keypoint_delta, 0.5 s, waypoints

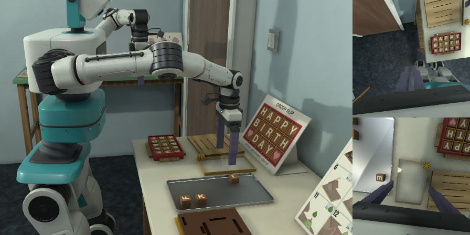R 178 512 1117, 0 100 0, -19 0 98, 122. L -142 344 1454, 0 100 0, 20 0 -98, 14. Base. Camera 562, 0 33 95, 100 -2 0

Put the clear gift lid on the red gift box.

R501536499501500500498500499 L500500500500500501500500501 B500500500
